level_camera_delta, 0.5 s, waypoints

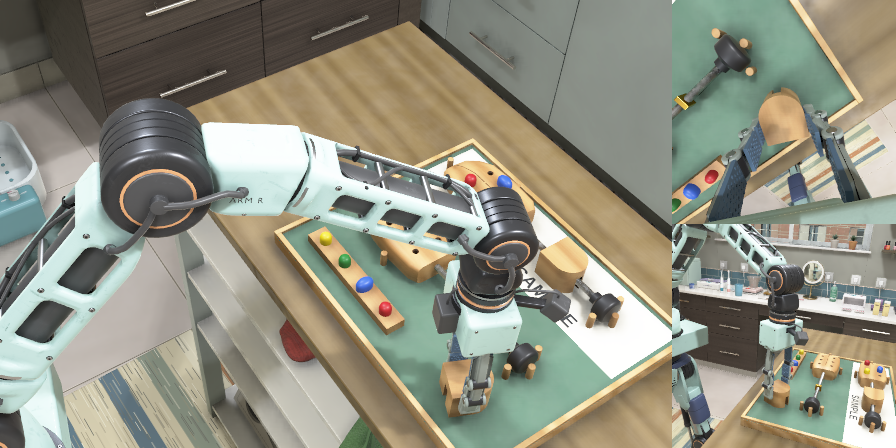R 170 940 585, -1 100 0, 15 0 -99, 51. Base. Camera 1012, 1 74 67, 100 -1 0

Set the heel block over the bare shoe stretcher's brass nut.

R513455546500549500491 B500500500
